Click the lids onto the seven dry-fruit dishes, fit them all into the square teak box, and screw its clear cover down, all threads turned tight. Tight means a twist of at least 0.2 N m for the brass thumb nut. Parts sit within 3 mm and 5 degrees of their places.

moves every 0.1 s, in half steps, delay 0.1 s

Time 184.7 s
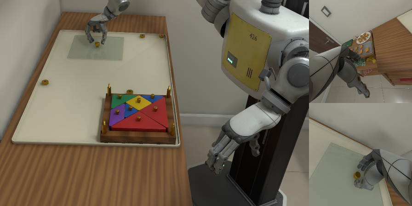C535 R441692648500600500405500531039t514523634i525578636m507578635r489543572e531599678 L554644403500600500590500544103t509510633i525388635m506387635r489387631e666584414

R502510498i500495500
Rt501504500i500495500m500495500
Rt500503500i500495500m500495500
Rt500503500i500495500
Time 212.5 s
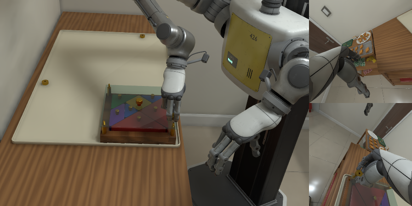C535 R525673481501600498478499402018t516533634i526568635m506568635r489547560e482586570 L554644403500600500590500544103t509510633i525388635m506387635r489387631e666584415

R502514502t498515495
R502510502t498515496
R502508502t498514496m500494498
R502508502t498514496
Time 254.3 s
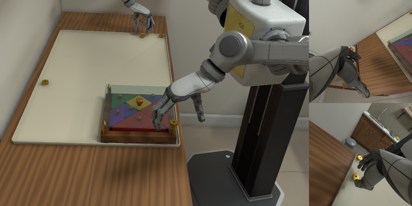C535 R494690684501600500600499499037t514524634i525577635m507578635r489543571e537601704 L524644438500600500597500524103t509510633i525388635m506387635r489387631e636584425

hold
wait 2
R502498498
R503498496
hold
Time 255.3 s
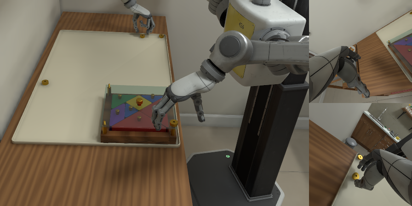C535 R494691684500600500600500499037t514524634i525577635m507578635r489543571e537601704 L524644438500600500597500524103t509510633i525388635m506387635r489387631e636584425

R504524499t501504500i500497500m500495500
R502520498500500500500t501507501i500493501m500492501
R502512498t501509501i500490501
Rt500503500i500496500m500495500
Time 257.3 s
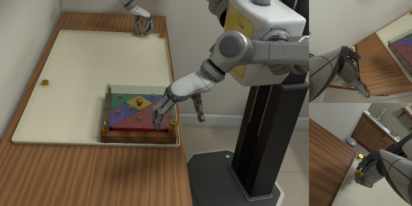C535 R494693684501600500600499499018t516533634i526568636m507567635r489546560e537602704 L524644438500600500597500524103t509510633i525388635m506387635r489387631e636584425

R503462496500498500500t500508498
R504446490500496500500t500509498
R505438481500494500500t500510497i499493498m500497499
R509436467500492500500t500511497
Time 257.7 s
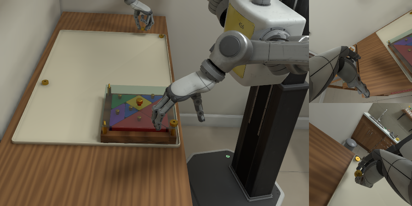C535 R495684682500600500600500501018t516533634i526568636m507567635r489547560e539600705 L524644438500600500597500524103t509510633i525388635m506387635r489387631e636584425

R511438455500488500500t500511497
R514446439500482498500t500511497
R516456428500478498500t500511497
R518466418500476500500t500510497
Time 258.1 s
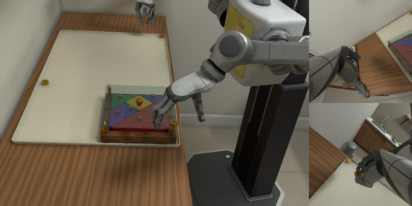C535 R497672671500600500599500512018t516533634i526568636m507567635r489547560e540598705 L524644438500600500597500524103t509510633i525388635m506387635r489387631e636584425

R519474412500474500500t500510497e459488477
R519480406500470500500t500510497e446486469
R520486400498470500500t500511497e437490461
R523494396498470498500t500511497i498492498e427496452
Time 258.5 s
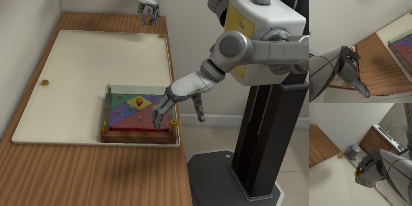C535 R501667651499600501594500533018t516533634i526568636m507567635r489547560e532595700 L524644438500600500597500524103t509510633i525388635m506387635r489387631e636584425

R523498394498468498500t500512497m500496499e421494440
R522498392498466500500t500512497
R524498392498468500500t500511497m500497499
R524500390498468500500t500511497
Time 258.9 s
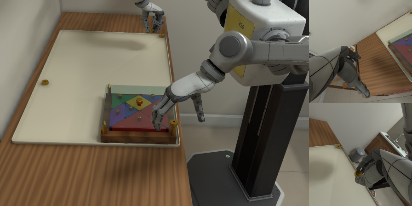C535 R505666628500600501583500555018t516533634i525568636m507566635r489547560e516594687 L524644437500600500597500524103t509510633i525388635m506387635r489387631e636584425

R524500390498468500500t500509498i499493498m500498499e417496391
R524500392498466500500t500508498e424492382
R524500392498468500500t500508498i499494498e433494376
R524500392498468500500t500508498m500499499e442498369
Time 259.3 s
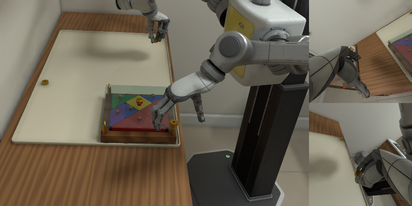C535 R510666605499600502567499574018t516533634i525568636m507567635r489547560e498592665 L524644437500600500597500524103t509510633i525388635m506387635r489387631e636584425

R522500392498468500500t500508498e453500367
R522500392498466500500t500508498e464504362
R524500392498466500500t500510497i499493498m500497499e476504362
R523500394498468500500t500511497i499492498e487504368
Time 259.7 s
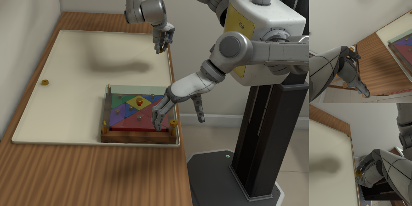C535 R515666581499600502546499589018t516533634i525568636m507567635r489547560e487592636 L524644437500600500597500524103t509510633i525388635m506387635r489387631e636584425

R523502396498470500500t500512497e499502372
R520502402498470500500t500512496i499491497m500496499e510496380
R519502406498470500500t500512497e523478384
R519504412498472500500t500511497e530478393
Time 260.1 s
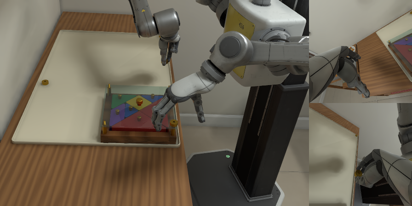C535 R519667559499600502525498597018t516533634i526568636m507567635r489547560e487592607 L524644437500600500597500524103t509510633i525388635m506387635r489387631e636584425

R518508418498474500500t500511497i499492498m500497499
R517510424498478502500t500511497e528500415
R515514434498480502500t500511497m500498499e537486421
R509518455498486500500t500510498i498493498e529490444
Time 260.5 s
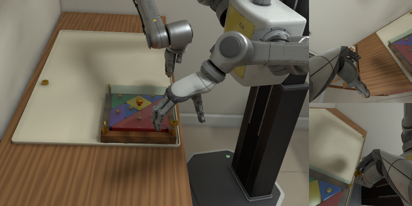C535 R523668541498600502506498600018t516533634i526568636m507566635r489547560e493589586 L524644437500600500597500524103t509510633i525388635m506387635r489387631e636584425

R506518477498492500500t500510498
R501512492t500509498m500498500
Rt500509498i499494498m500499500
Rt500507498
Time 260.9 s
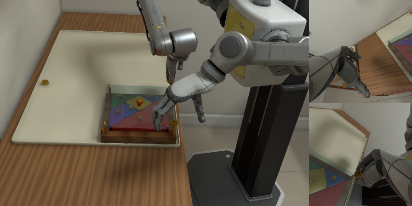C535 R524672536498600502501498600018t516533634i525568636m507567635r489547560e497588578 L524644437500600500597500524103t509510633i525388635m506387635r489387631e636584425

Rt500506498i500495498r500499501
Rt500505499i500495499r500499502
Rt500505499
R501498504t500509498i499494499
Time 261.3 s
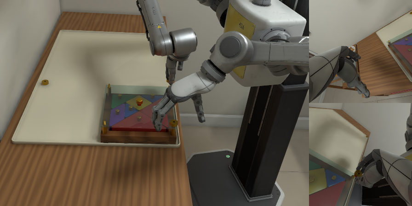C535 R524672536498600501501499600019t516532634i526568635m507567635r489546561e497588578 L524644437500600500597500524103t509510633i525388635m506387635r489387631e636584425

Rt500509497
R501500504t500508498m500498499r500500499
Rt500506498r499500500
Rt500506499m500498500r500500501
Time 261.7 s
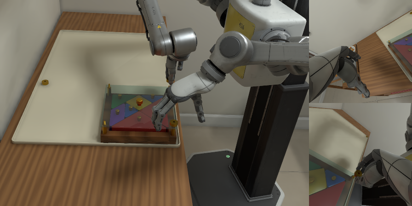C535 R524672536498600501501499600018t516533634i526568636m507567635r489546562e497588578 L524644437500600500597500524103t509510633i525388635m506387635r489387631e636584425

Rt500507499
R502500502t500508498
R504508503t500507498
R504512503498500502500t500506499i499496499r500499500
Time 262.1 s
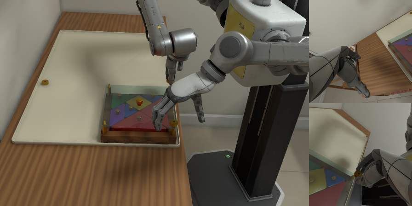C535 R524672536498600501501499600018t516532634i526568636m507567636r489546563e497588578 L524644437500600500597500524103t509510633i525388635m506387635r489387631e636584425

R503512505t500504499m500499499r500499501
R503510505i499497499m500500499r500499502
R504508503t500504499r500499503
R502506502t501503499r500499503
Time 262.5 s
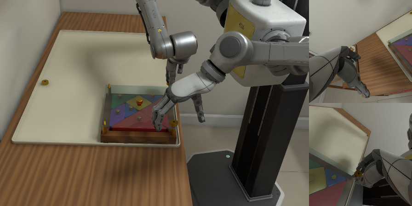C535 R524675536498600501501499600019t515532634i526568636m507567635r489545564e496590578 L524644437500600500597500524103t509510633i525388635m506387635r489387631e636584425

R502506502t501506499m500499500
R502506502t501508499i499495499m500498500
R502506502t501510497i499494498m500497499r500501498
R502508502t501509498r500501497
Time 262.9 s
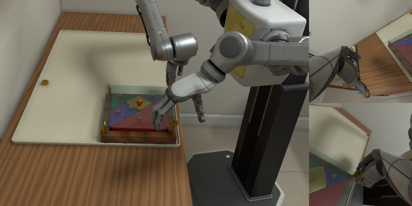C535 R524677536498600500501500600019t515532635i526568636m507567635r489544567e496591577 L524644437500600500597500524103t509510633i525388635m506387635r489387631e636584425

Rt501507498i499495499m500498499
Rt501508498r500501498
Rt501511498i499494499r500501498
Rt501510498r500501498
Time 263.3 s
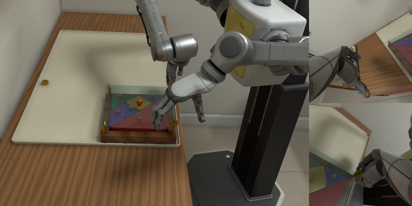C535 R525677536498600501501500600018t516532634i526568636m507566635r489546563e496591577 L524644437500600500597500524103t509510633i525388635m506387635r489387631e636584425

R499496504r500501498
R499486504t501508498i499495498r500500499
R502478502t501506498m499499500
R502472502t501505499i499495499r500499502
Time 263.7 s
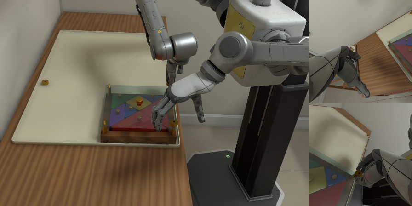C535 R524675536498600501501500600018t516533634i526568636m507567635r489546561e496591578 L524644437500600500597500524103t509510633i525388635m506387635r489387631e636584425

R502478502i500496499m500499500r500499503
R502490502t501509498i499494498m500498499
Rt501508498i499494498r500500501
Rt501507499i499495499m500499500r500500499
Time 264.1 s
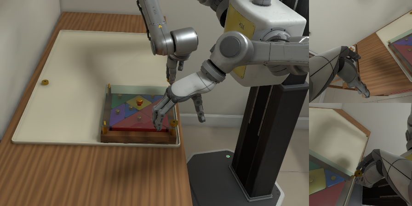C535 R524672536498600500501500600019t516532634i526568636m507567635r489545564e497588579 L524644437500600500597500524103t509510633i525388635m506387635r489387631e636584425

hold
R502500502500500498500i499494499
R501502504498500498500t501506498i499494498
R499504504497500495500t501505498i499495498r500500501
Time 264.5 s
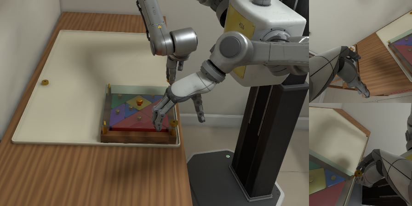C535 R524672536499600501501499600019t516533635i526569636m507567636r489545563e496589579 L524644437500600500597500524103t509510633i525388635m506387635r489387631e636584425

R497508504495500493500t501504499r500499502
R497510504495500493500t501503499i500497499r500499503
R497510504495500493500t501507499i499495499m500498499
R499508504495500493500t501509498r500501500
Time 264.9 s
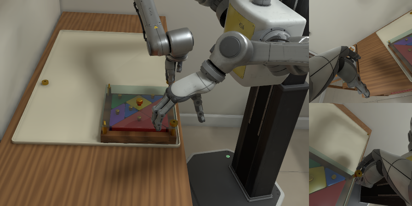C535 R524674536503600497501503600019t515532634i526568636m507567636r489544565e494591581 L524644437500600500597500524103t509510633i525388635m506387635r489387631e636584425

R499504504497500495500r500501498
R500502502498500498500t501507498
R502504502t501506499
R502508502t501505499m500499500
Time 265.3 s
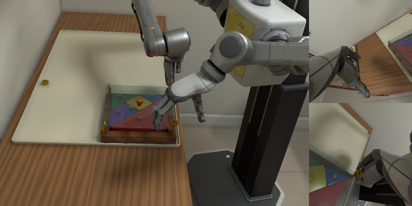C535 R524676536507600495501505600019t516533634i525569636m507567636r489545564e493593583 L524644437500600500597500524103t509510633i525388635m506387635r489387631e636584425

R502508502r500500501
R502506502t501504499i500496499r500499502
R502506502
R502504502t501503499m500500499r500499502
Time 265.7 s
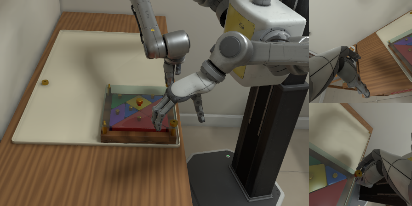C535 R524678536507600495501505600019t515532634i526568636m507567636r489545565e493594583 L524644437500600500597500524103t509510633i525388635m506387635r489387631e636584425

Ri499497499r500500502
Rr500500502
Rt501506499i499495499m500498500
Rt502510498i499493498m500496499r500500499
R502498502503500505500t502513497i499491498m500494499r500500497
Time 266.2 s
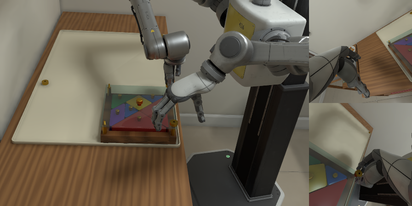C535 R524678536507600495501505600019t516532634i526569636m507567635r489544568e493594583 L524644437500600500597500524103t509510633i525388635m506387635r489387631e636584425

R502498500508500511500t502511497i499492498m500496498
R502498500510512512500t501509498i499494498m500497499r500501497
R502500502505536507500t501507498i499495498m500499499r500501497
R500500502502560502500t501505499r500501498
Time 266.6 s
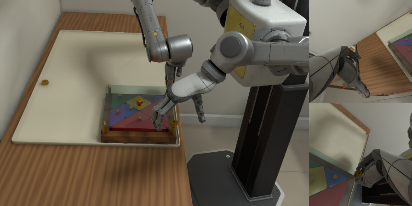C535 R524678536500600501508499600018t516533634i526568636m507567635r489545564e495594579 L524644437500600500597500524103t509510633i525388635m506387635r489387631e636584425

R499498504500580500500t501504499i499495499r500500501e477516539
R499498504498592500500t501505499
R499500504498596500500t502508498
R499500504498596498500t502507498
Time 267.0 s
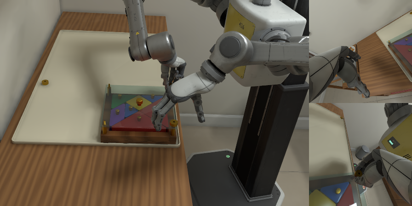C535 R524678536500600501564500577019t516532634i526568636m507567635r489545564e490596587 L524644437500600500597500524103t509510633i525388635m506387635r489387631e636584425

R501500504498596498500r500500499e477508581
R501500504500596500500t501506499
R501500504500596500500t502508499
R501500504498596498500t502510498i499494498m500498499
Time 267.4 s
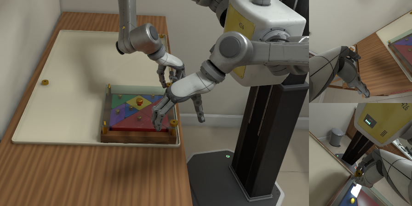C535 R523678536500600501599500515019t515532634i526568636m507567635r489545563e486597603 L524644437500600500597500524103t509510633i525388635m506387635r489387631e636584425

R501500504496596497500t502509498i499495498m500498500r500501499
R503500505498596500500t502508498m500499500e507470578
R503500505498596500500t502506499i499496499
R503498505498588500500t502506499r500499501
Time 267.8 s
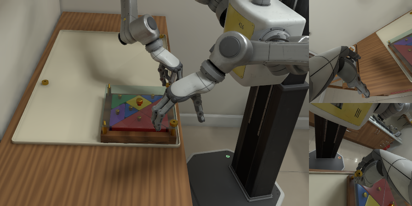C535 R523678536500600501584500446019t515532634i525567635m507567635r489546562e485593621 L524644437500600500597500524103t509510633i525388635m506387635r489387631e636584425

R503498505498572500500t502507499
R503498505498548500500t501503499i500498499r500500501
R505498505498522500500t500500499i500500499m500499500r500501499
R506498503t500499500m500501500
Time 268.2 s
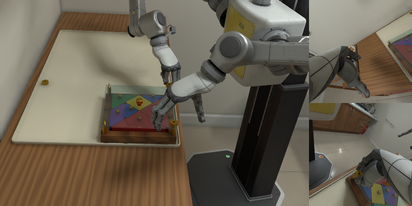C535 R523678536500600500551500414020t515531634i525568636m507567635r489545563e490582626 L524644437500600500597500524103t509510633i525388635m506387635r489387631e636584425

Ri500501500
Rt500499500i500501500m500502499
Ri500502501m500502500
Rt499496500i500505501m500505500r500500501
Rt499494499i500507500m500508500r500498504
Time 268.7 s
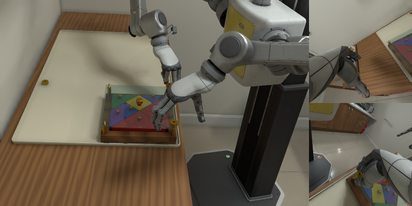C535 R524678536501600500551499414024t515529634i525570636m507569635r489546562e491581626 L524644437500600500597500524103t509510633i525388635m506387635r489387631e636584425

Rt499496500r500499505
Rt500499500r500499506
R502494502m500501500r500499505
R499480504
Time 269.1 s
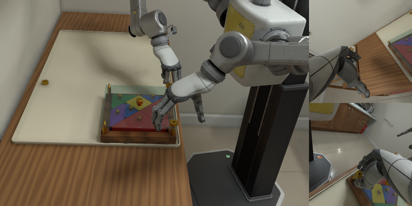C535 R524678536501600500551499414035t514524634i525576635m507576635r489545568e491581626 L524644437500600500597500524103t509510633i525388635m506387635r489387631e636584425

R499472504500492500500r500499502
R501482504500468500500
R502494502500442500500
R500500502500418500500
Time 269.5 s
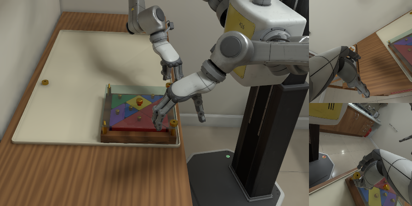C535 R524674537500600500564500424035t514525634i525576635m507576635r489543571e490582628 L524644437500600500597500524103t509510633i525388635m506387635r489387631e636584425

R500500500500400500500
R502500500500394500500
R504498501502394500500
R504498501502394500500e505512395
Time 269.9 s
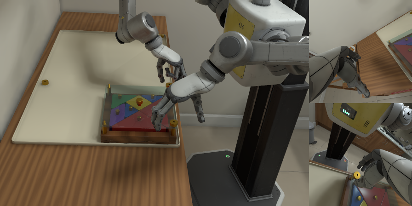C535 R523674537501600499599499487035t514525634i525576635m507576635r489543571e485594618 L524644437500600500597500524103t509510633i525388635m506387635r489387631e636584425

R502498502502394500500
R502500502502394502500
R502500502502394502500
R502500500502394502500
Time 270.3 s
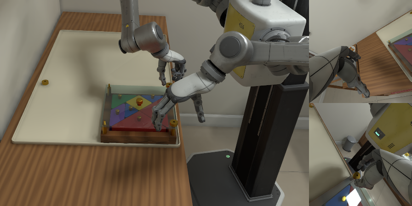C535 R523674537501600500578499562035t514525634i525576635m507576635r489543571e487596597 L524644437500600500597500524103t509510633i525388635m506387635r489387631e636584425

R502500500502394502500e533482424
R504498503502394502500
R504498503500394502500
R502498502500394502500e535456459
